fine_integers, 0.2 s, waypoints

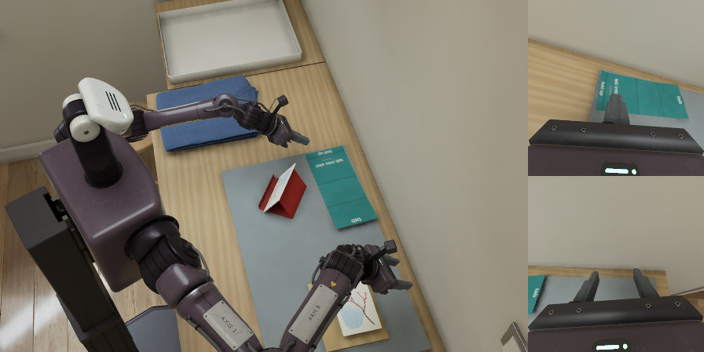R 567 -423 194, 70 -22 -67, -27 -96 4, 60. L 676 119 116, 67 -39 -62, -33 -92 22, 0. Base. Camera -68 -856 1544, 31 52 -79, 83 -56 -4
56680,-42255,19397,27264,-3513,11930,5994,67595,11898,11612,25403,-3125,11300,0,0,0,0

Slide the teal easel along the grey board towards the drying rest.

57278,-39463,16582,27251,-3336,11455,5994,68928,9822,11395,26703,-1813,10687,34,-4,5,2
